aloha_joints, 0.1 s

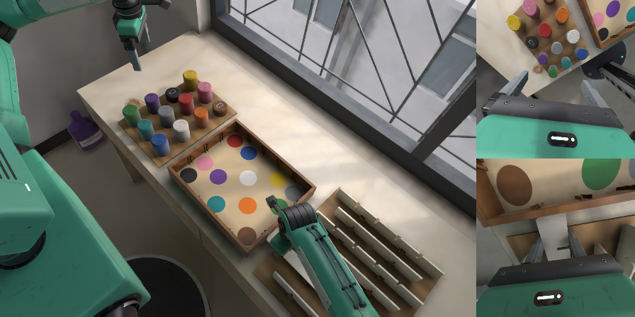R joints 91 54 -107 119 82 -75 -24, 489 -242 32, 0 0 -100, 100 0 0, 49. L joints 121 66 -97 107 108 -106 -2, 504 379 325, 0 -1 -100, -71 -71 1, 110. Torso joints 568. Base. Camera 191 -337 935, 38 38 -85, 73 -68 2
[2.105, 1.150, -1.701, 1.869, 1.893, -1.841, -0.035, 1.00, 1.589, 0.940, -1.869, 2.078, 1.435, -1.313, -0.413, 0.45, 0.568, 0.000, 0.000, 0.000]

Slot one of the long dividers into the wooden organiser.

[2.106, 1.150, -1.700, 1.868, 1.894, -1.842, -0.035, 1.00, 1.615, 0.952, -1.856, 2.094, 1.461, -1.340, -0.417, 0.36, 0.568, 0.000, 0.000, 0.000]
